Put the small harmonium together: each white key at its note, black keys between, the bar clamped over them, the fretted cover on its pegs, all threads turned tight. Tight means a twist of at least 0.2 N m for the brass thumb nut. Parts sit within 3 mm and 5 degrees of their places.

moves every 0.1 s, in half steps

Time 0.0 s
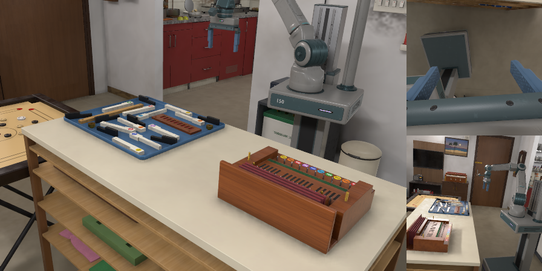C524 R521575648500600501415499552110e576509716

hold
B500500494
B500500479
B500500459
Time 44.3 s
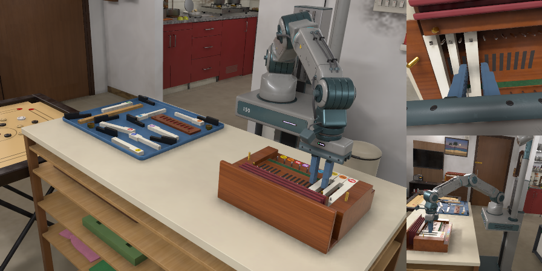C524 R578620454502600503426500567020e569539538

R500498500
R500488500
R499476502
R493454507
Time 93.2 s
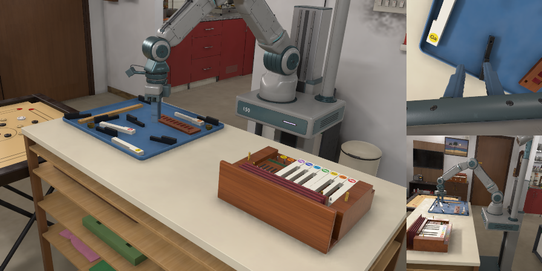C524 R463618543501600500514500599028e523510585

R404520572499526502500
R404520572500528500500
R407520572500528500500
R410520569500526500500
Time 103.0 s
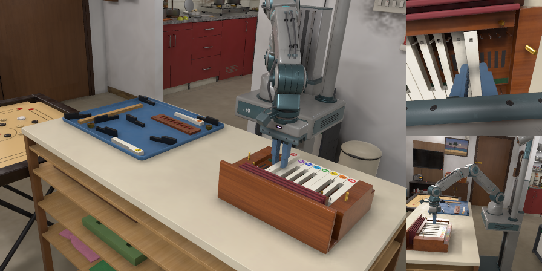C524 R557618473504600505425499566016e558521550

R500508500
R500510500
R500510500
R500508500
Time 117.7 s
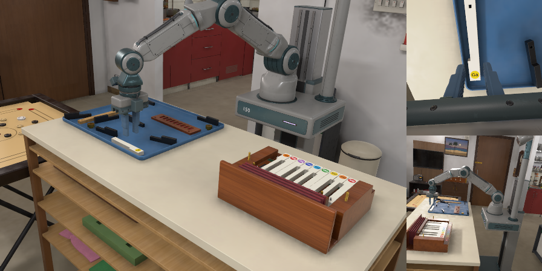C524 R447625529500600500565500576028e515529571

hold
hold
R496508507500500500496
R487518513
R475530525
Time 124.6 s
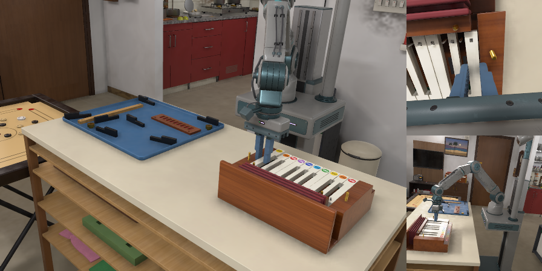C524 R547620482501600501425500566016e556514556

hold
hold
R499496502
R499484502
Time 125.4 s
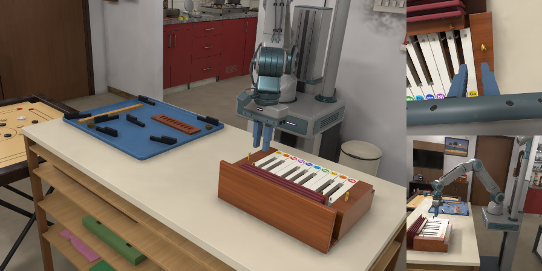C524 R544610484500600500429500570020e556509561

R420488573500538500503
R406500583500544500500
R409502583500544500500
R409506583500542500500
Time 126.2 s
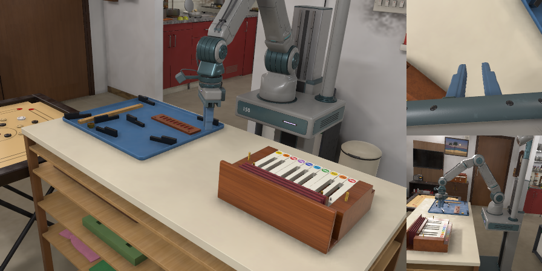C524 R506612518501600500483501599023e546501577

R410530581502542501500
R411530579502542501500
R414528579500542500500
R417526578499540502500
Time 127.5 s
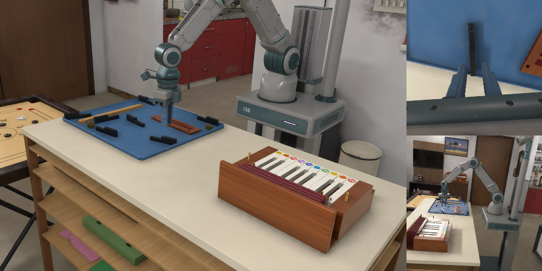C524 R474623547500600500536500593020e531506582

R499536497500504500500
R499552494500506500500
R499552497500506500500
R498538499
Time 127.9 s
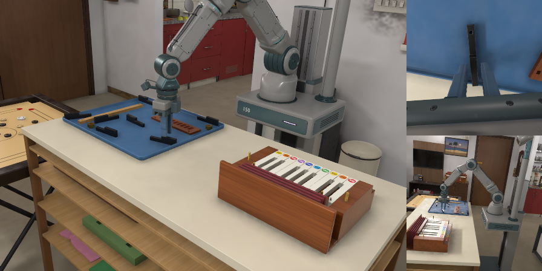C524 R474632546500600500539500592020e527511578

R500522500
hold
hold
hold
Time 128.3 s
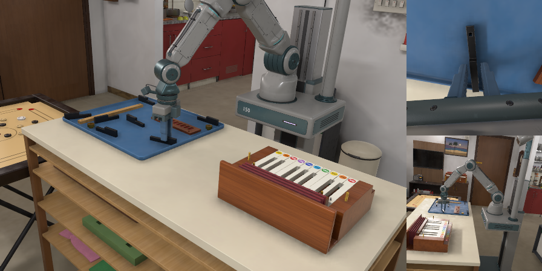C524 R474636546500600500540500592020e526513577

R500500500500500500480
hold
hold
hold
R500496500
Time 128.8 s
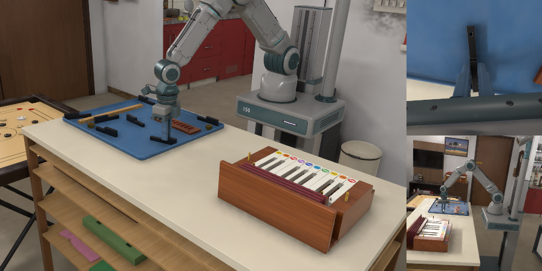C524 R474636546500600500540500592010e526513577

R500484500
R505468496500498500500
R523450481500492500500
R545440462499486502500
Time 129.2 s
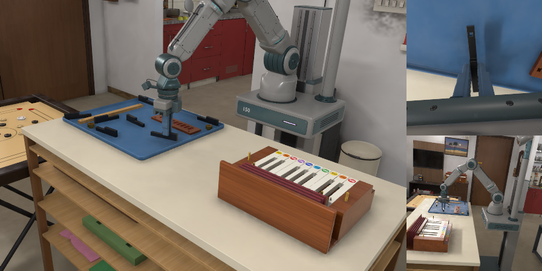C524 R476629544500600500537500593010e529509579

R568444439498478503500
R584452425497474505500
R591458420497472505500
R591456420498470503500
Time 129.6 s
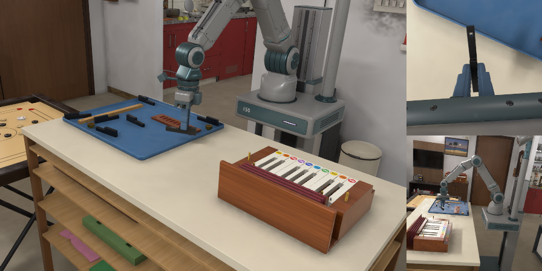C524 R493618530496600498519503598010e543502578

R591458420496470502500
R590458419496470502500e540484499
R590458419496470502500
R591464417495470504500
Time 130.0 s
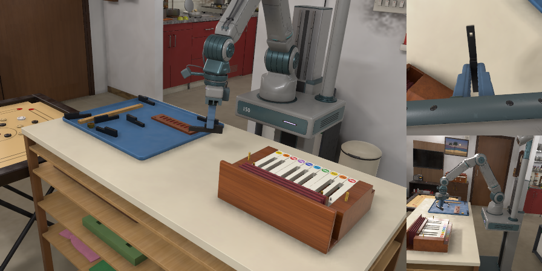C524 R513609512495600494497506600010e552498577

R594472417495470504500
R596478416496470502500
R596488416494470501500
R597496414493468503500
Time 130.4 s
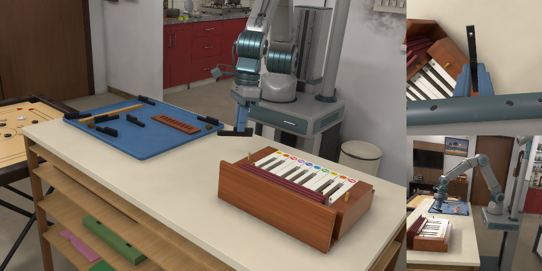C524 R533604494495599490474509596010e560499572

R597500414493468503500
R597500414494468501500
R597500414493468500500
R599500415493468500500
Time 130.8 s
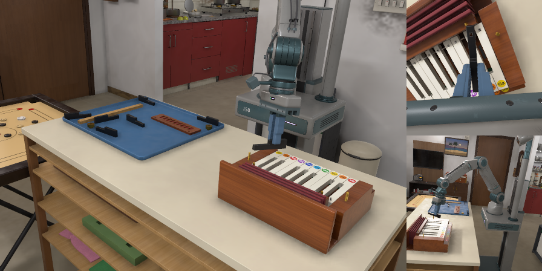C524 R552604478496599485454511588010e566505563

R599498415494468501500
R597500414493470500500
R596502416493470500500
R589508423493470500500
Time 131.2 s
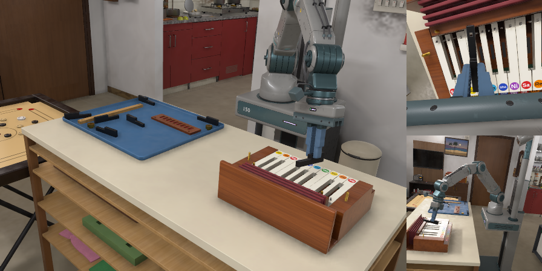C524 R576604457500598480433515572010e572515552

R567526445496478500500
R539542467498488499500
R514538485
R502526497
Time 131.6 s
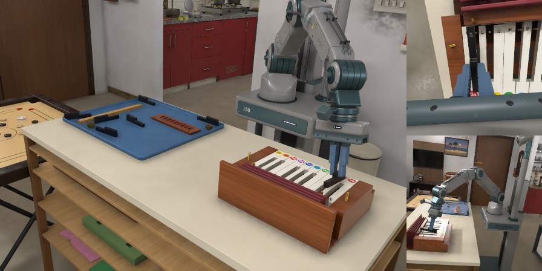C524 R586611449503598478425516564010e576525545

R499510502497500501500
hold
R499500502500500500500
hold
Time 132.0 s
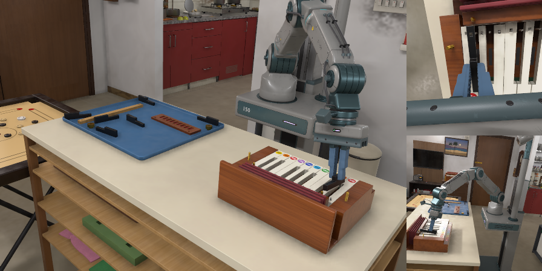C524 R586613449503597477425517564010e576525545

hold
R499502502
R498506503498498499500
R497508501
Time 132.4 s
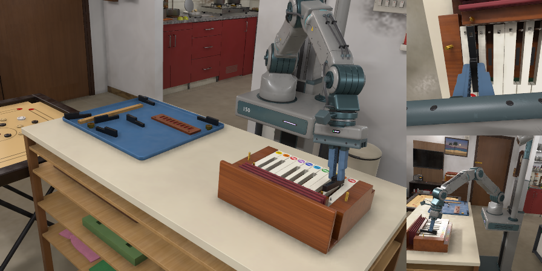C524 R586614449503597477425517563010e575525545

R497506501
R498506503501500498500
R500504504503500499500
R501504503506500501500
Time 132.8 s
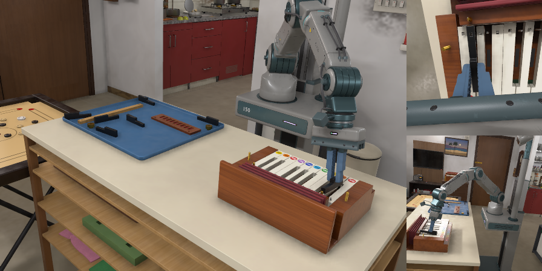C524 R586615450504597477425518563010e575525545

R502506501510502504500
R501506498513502506500
R500506496516502508500
R502508497517502506500
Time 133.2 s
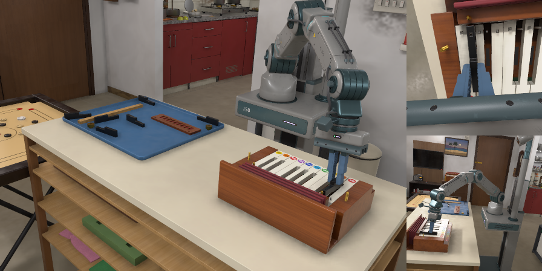C524 R586616449500599487425509566010e577531541

R504508498516500505500
R501508498513500501500
R500510500511500497500
R498510499508500495500
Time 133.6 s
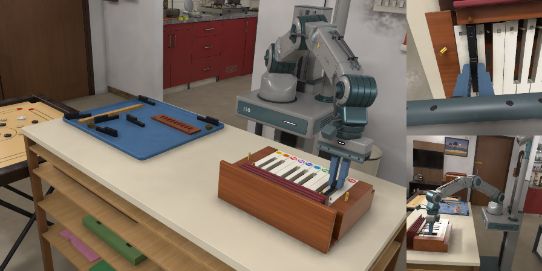C524 R586618449499600497425501566010e579540536

R498508499505500496500
R500506500502500497500
R500504500501500498500
hold
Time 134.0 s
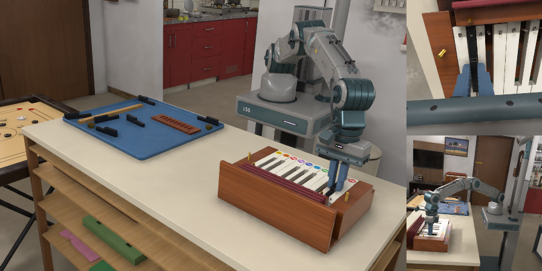C524 R586619449501600500425501566010e578543535

hold
R500502500501500498510
R500502500501500498504
hold
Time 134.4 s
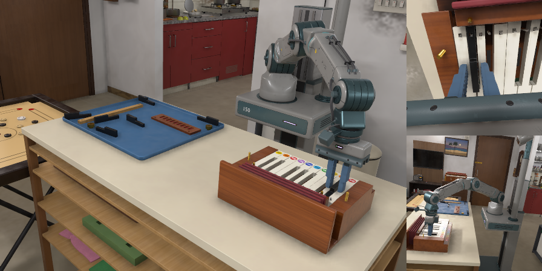C524 R586620449501600500425501566018e578544535

hold
R499494502
R500482500
R495466504500502500500
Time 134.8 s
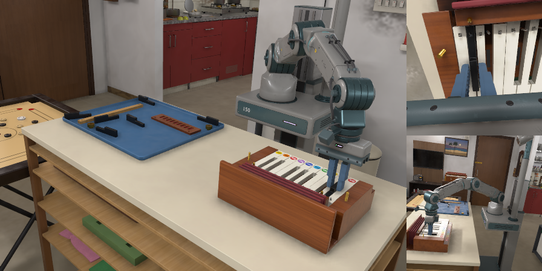C524 R586618449501600500425501566014e578543535

R484446511500504500500
R460444527500510500503
R427466549500518500500
R404490565500524500500
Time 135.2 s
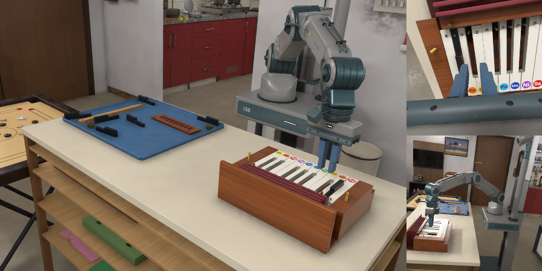C524 R578609455501600500431501572017e573531541

R395498572500526500500
R395498572500526500500
R395498572502526501500
R395500572502526501504e451460545
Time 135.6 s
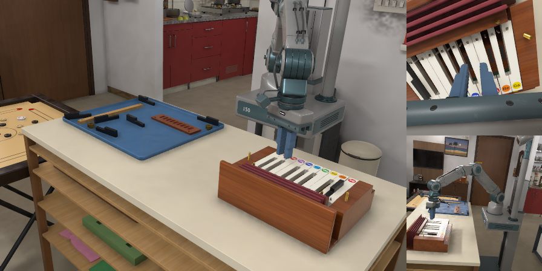C524 R558608468501600499444501583017e563517552

R395500572500526500500e452464543
R395500572500526500500
R396500570500526500500
R396502570502526501500
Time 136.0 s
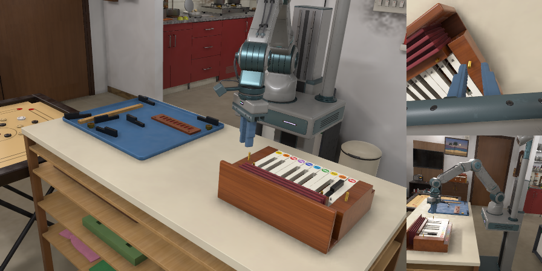C524 R532609485501600499464501593021e554510561

R395504572502526501500
R395506572500526500503
R396510570500526500500
R396514570500524500500
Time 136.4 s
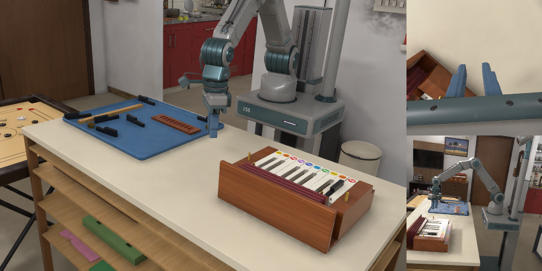C524 R512610498500600499480501598024e546507568

R398516571500524500500
R397516573502526501500
R396514570502526501500
R396514570500526500500
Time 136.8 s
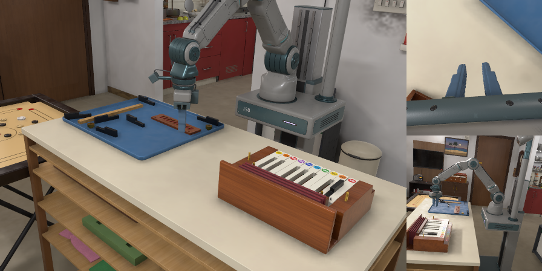C524 R486613515500600500502500600024e536509572

R398516571500526500500
R396514570500526500500
R398514571500526500500
R397514573502526501500
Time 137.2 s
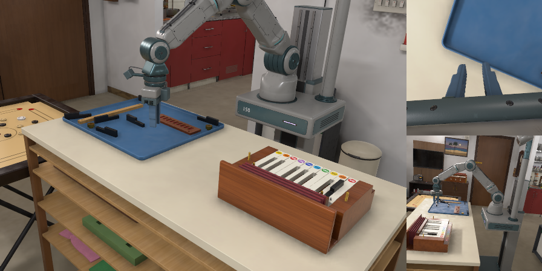C524 R464617530501600500521500598024e525514576

R398516571502526501500
R397516568499524502500
R396516570499524502500
R398514571500526500500
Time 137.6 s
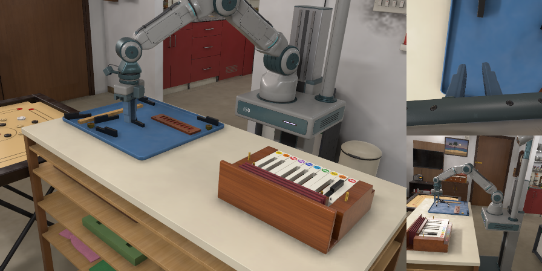C524 R441620546500600500540500592024e512523581

R403514567500526500500
R415512558499522502500
R439510542501514503500
R464506525502508501500
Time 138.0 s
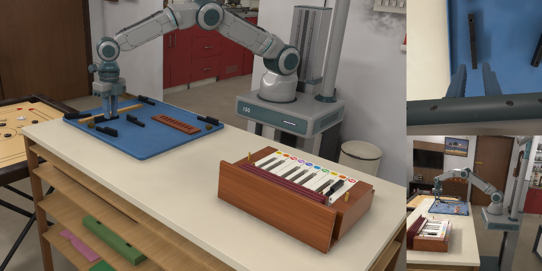C524 R423623558500600500554500584024e501535586

R486502508
R496500502
R500498500499500502500
hold
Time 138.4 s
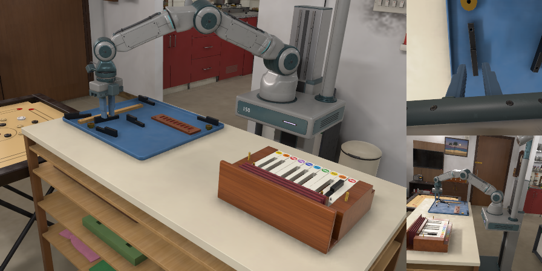C524 R421623559500600500555500583024e500537586

hold
R500516500500500500497
R500534500
R500550500500498500500
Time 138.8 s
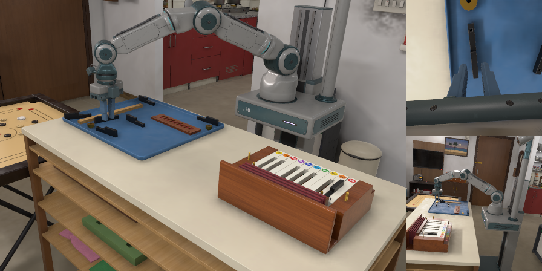C524 R421627559500600500555500583021e500538586

R500556500
R500542500
R500524500
R500510500
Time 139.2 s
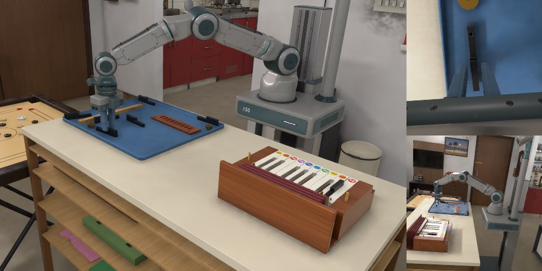C524 R421635559500600500554500584021e498543585

hold
hold
hold
R500498500500500500479
hold
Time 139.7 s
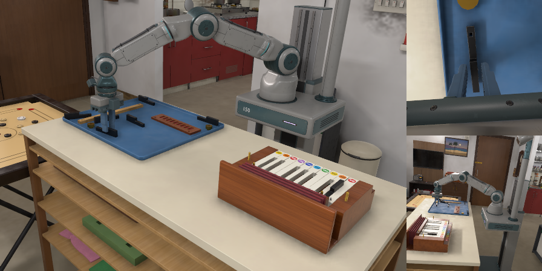C524 R421636559500600500554500584021e498543585

hold
hold
R500498500
R500488500
R504472498
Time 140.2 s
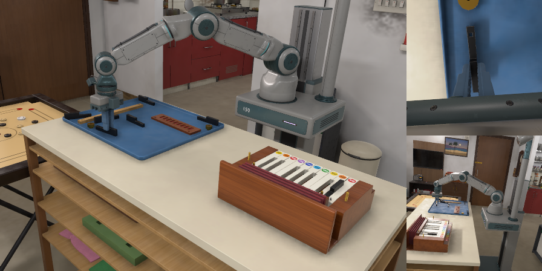C524 R421634559500600500554500584010e498542586

R524456484500494500500
R548446468499488502500
R575454450499482502500
R595468437499476502500
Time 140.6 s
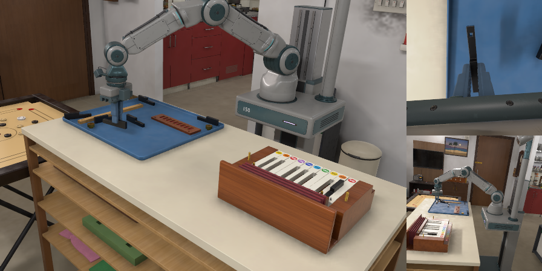C524 R433624551499600499545502589010e506530583

R603474432498472503500
R604474430498472503500e564436488
R604474430498474503500
R605474428499474502500
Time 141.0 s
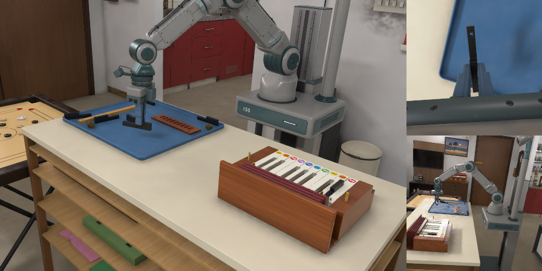C524 R456619536496600497526504596010e520516580

R607474429499474502500
R604474430498474503500
R604474430498472503500
R604474430496472502500
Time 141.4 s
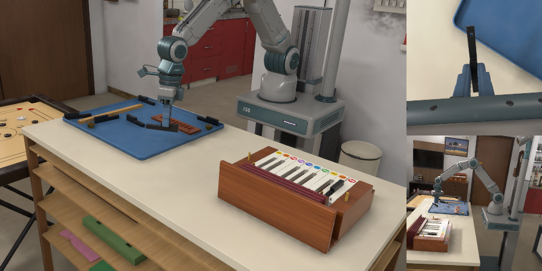C524 R479613521494600494505506600010e534507577

R605474428496474502500
R604474430496474502500
R604476430497474501500
R605476428497474501500
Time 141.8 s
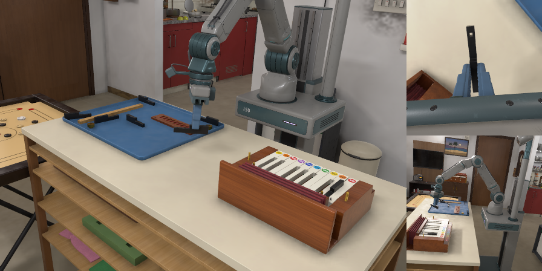C524 R502608506494599491486509599010e545503575

R605478428496472502500
R608480428496472502500
R607486429494472501500
R605494428494472501500
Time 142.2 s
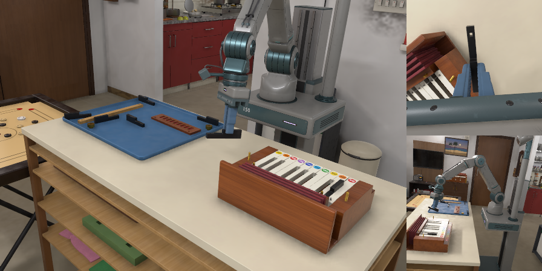C524 R525604490495599486465511593010e554502571

R606498427497472501500
R609498426497474501500
R610500429494474501500
R608500431494472501500
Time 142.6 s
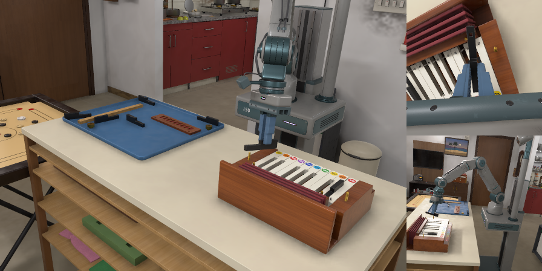C524 R549604475497598483447513584010e562505564

R608500428496472500500
R608500428496472500500
R608500428493472500500
R602504434493474500500
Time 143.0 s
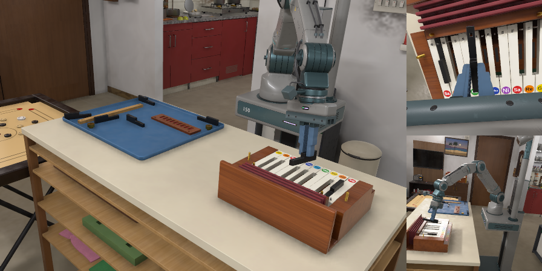C524 R573604459501598479430516570010e569513555

R578524449496480500500
R548542468498488499500
R520540487498494499500
R507526497
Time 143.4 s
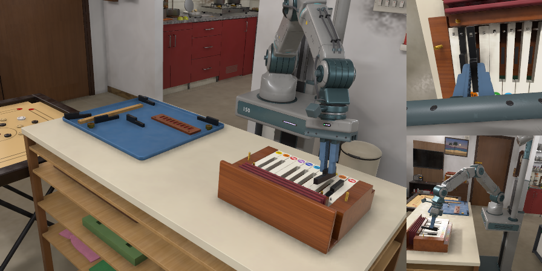C524 R582612453503597478425517564010e573520548

R499514502
hold
hold
R500498500
hold
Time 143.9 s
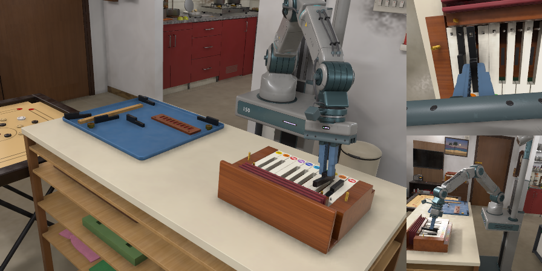C524 R582613453503597478425517564010e573521548

R500502500e494502499
R500506500e492504498
R500508500
R500506500
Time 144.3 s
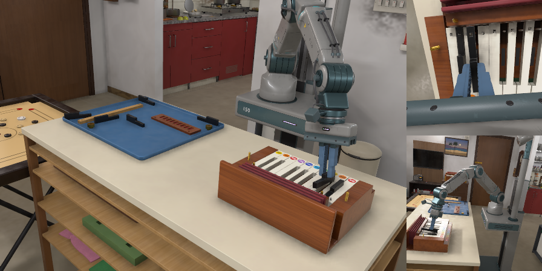C524 R582614453503597478425517564010e572521547

R498504503
R495502504502500501500
R498502503506500501500
R502506501510500504500
